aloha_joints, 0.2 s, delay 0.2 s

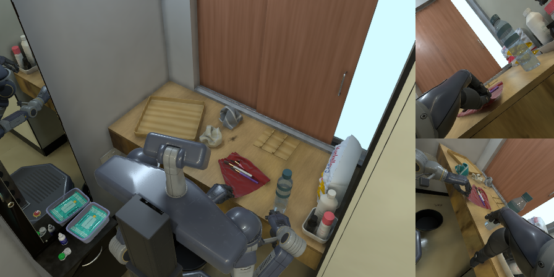R joints -51 -25 93 136 77 -100 -41, 293 -231 932, 15 15 -98, 71 67 21, 96, tips 15 -12 123, 21 105 125, 4 106 125, -13 107 122, -28 104 102. L joints 12 -35 -28 108 -21 11 5, 398 27 838, 73 -22 -64, -62 18 -77, 0, tips 13 -42 124, 22 -47 125, 4 -50 125, -12 -47 122, -27 -48 110. Torso joints 551. Base. Camera -453 -498 2235, 55 43 -72, 60 -80 -1
[0.202, -0.618, -0.484, 1.884, -0.375, 0.189, 0.093, 0.00, 0.013, -0.042, 0.124, 0.022, -0.047, 0.125, 0.004, -0.050, 0.125, -0.012, -0.047, 0.122, -0.027, -0.048, 0.110, -0.882, -0.429, 1.618, 2.375, 1.338, -1.742, -0.723, 1.00, 0.015, -0.012, 0.123, 0.021, 0.105, 0.125, 0.004, 0.106, 0.125, -0.013, 0.107, 0.122, -0.028, 0.104, 0.102, 0.551, 0.000, 0.000, 0.000]

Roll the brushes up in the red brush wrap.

[0.242, -0.583, -0.582, 2.011, -0.381, -0.065, 0.080, 0.00, 0.018, -0.064, 0.115, 0.020, -0.036, 0.120, 0.005, -0.044, 0.123, -0.012, -0.048, 0.122, -0.027, -0.049, 0.110, -0.882, -0.429, 1.618, 2.375, 1.338, -1.742, -0.723, 1.00, 0.015, -0.012, 0.123, 0.021, 0.106, 0.124, 0.004, 0.106, 0.125, -0.013, 0.106, 0.122, -0.028, 0.105, 0.102, 0.551, 0.000, 0.000, 0.000]
